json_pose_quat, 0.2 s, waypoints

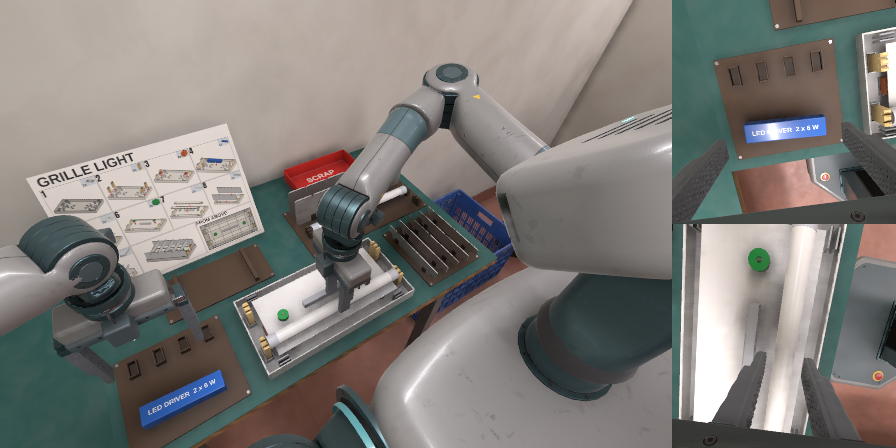R 376 3 86, 0 0 -100, -100 -3 0, 40. L 394 344 166, 0 0 -100, 0 -100 0, 128. Base. Camera 54 221 734, 57 -37 -73, -51 -86 3
{"right": {"position": [0.376, 0.003, 0.086], "rotation": [0.001, -0.718, 0.696, 0.000], "gripper": 0.040}, "left": {"position": [0.394, 0.344, 0.166], "rotation": [0.001, 1.000, 0.000, -0.001], "gripper": 0.128}, "base": [0.000, 0.000, 0.000]}

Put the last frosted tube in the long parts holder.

{"right": {"position": [0.376, 0.003, 0.071], "rotation": [-0.002, -0.718, 0.696, 0.003]}, "left": {"rotation": [0.001, 1.000, 0.000, 0.000]}}
